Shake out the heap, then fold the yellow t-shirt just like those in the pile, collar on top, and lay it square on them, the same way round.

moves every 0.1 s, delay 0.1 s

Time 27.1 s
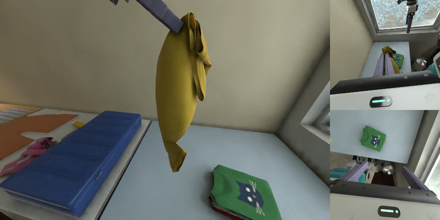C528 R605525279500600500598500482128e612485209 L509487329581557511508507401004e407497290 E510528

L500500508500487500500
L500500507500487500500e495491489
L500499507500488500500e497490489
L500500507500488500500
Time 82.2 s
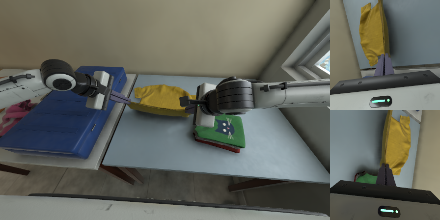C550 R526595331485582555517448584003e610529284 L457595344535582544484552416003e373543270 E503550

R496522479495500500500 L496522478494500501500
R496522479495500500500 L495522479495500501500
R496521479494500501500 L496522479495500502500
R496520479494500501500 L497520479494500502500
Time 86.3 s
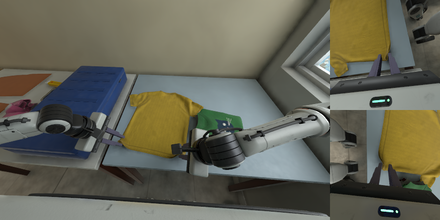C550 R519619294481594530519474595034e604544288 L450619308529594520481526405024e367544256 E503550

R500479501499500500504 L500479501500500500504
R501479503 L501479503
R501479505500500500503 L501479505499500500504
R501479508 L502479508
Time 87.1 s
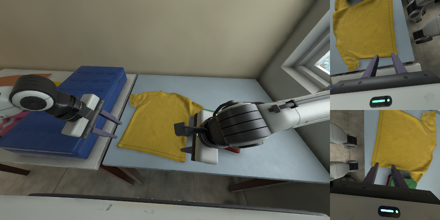C550 R519601298481594529519474595048e607532287 L451601312529594520481526405048e367540259 E503550

R500498501500500500503 L500498502500500500503
R500500500
hold
hold
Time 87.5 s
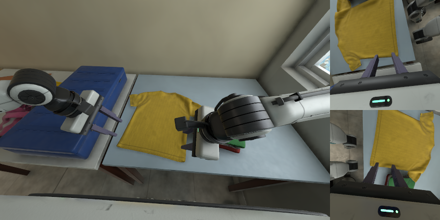C550 R520599299481594529519474595048e607531287 L451599313529594519481525405051e368539260 E503550

hold
hold
R502501504500504500500 L504501499500497500500
R504501509499508501500 L509502498499494500497
R507501513499512502500 L514503497498491501500
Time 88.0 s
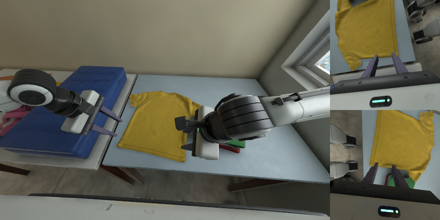C550 R520599300482594530521474594051e607531287 L452600313528594520483526405051e368539261 E503550

R509501517498515502497 L518504495497489501500
R510502519498516502500e502499498 L520504495497488501500
R510502519498517502500 L519504495497487501500
R510502518499517503500 L519504495497487500500
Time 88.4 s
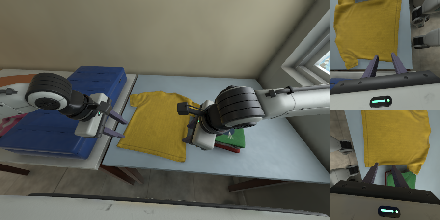C550 R524600307485594530541478588048e608532286 L459602311524595521498522402048e373542270 E503550

R510502518499516503500 L520504495497487500500
R509501519498516502500 L520504495497487501500
R509501519498517502500 L519504495497488501497
R509502518499517502497 L519504495497488500497
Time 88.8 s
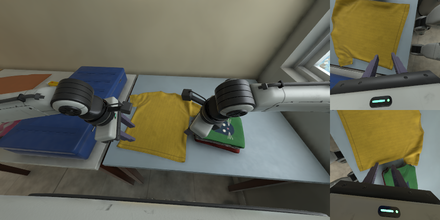C550 R528602315490595531564482575048e609534285 L468604309519596521518517403048e381545282 E503550

R510502518499516502500 L520504494497487500500
R510501518498516503500 L519504494497487501500
R510501518498517503500 L519504495497487501500
R509501518499517502500 L520504494497488501500
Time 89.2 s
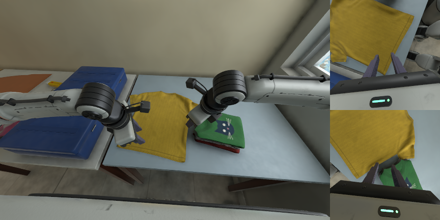C550 R532602323494595530581487557048e609535285 L476606306514597519536513408045e392548292 E503550

R509502518499516502500e497498503 L519504494497488501500
R510502518498516502500 L519503494498487500500e527504515
R510501518498516502500 L520503494498487500497e527501514
R509501518499517502500 L520504494497488500500
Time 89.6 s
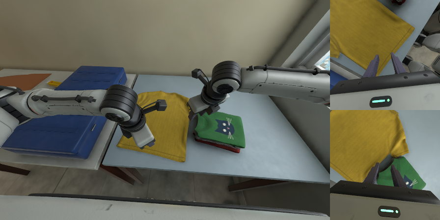C550 R537602331498596528593491534045e608534286 L485606303509598518553510416045e405550299 E503550

R509502517499517503497 L519504494497488500500
R509501517498516503500 L519504494497487501500
R509501518498516502500 L520504494497487501500
R509502518499516502500 L520504494497488500500
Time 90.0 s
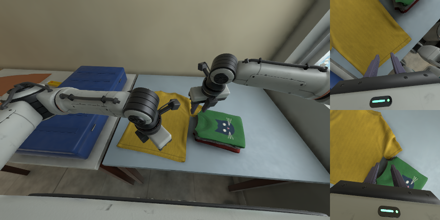C550 R541603339502597525599496510042e606535287 L494608301505599515569508428042e417552304 E503550

R509502518499517502500 L519504494497488500500
R509502517498517502500 L520503494497488500500e524497505
R509502517498516502500 L520503494497487500500e524490506
R509501518499516503500 L520504495497487501497e524496504
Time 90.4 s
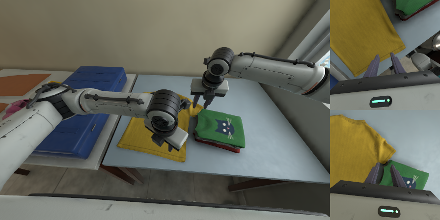C550 R545604347505598521599499484042e603537290 L502610298501599510581505442042e429553306 E503550

R509501518499517503497 L520504494497488501500e523501502
R509501518499517502500 L520503494497488500500e522504500
R509502517498516502500 L520503494498488500500
R509501517498516502500 L520504494497487500500
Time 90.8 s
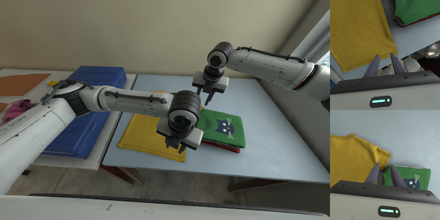C550 R549604355506598517591502459039e600537292 L511611296498600506591504459042e439552307 E503550

R509501517499516502500 L519504494497488500500
R507501514500513502500 L515503495498490500500
R504501510500509501500 L511502497499493500500
R502501505 L506501498
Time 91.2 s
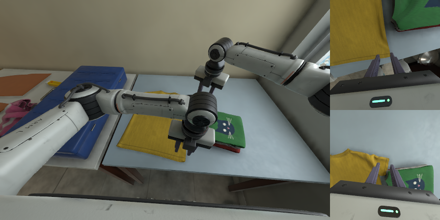C550 R553605362506599513579503439039e595538294 L519613293497600501597504476039e448555306 E503550

R500500501500501500500
L500500500500500500500
hold
R501501500
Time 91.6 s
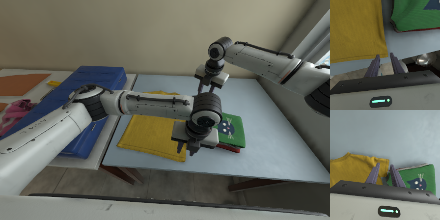C550 R553605363506599513577503436039e594538295 L521613292496600501598504479039e450555306 E503550

R501507500 L499504500
R501514500499500501500e500502500 L499508500
R502520500 L500512501
R503523499499500501500 L500513501
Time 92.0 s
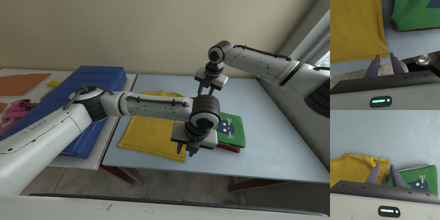C550 R554609363506599512576504436039e594538295 L521615292496600501598504479039e450555306 E503550

R503525498498500501500 L500514500
R502522499 L500513500
R501518500499500501500 L500511500
R501515500499500502500 L500510500
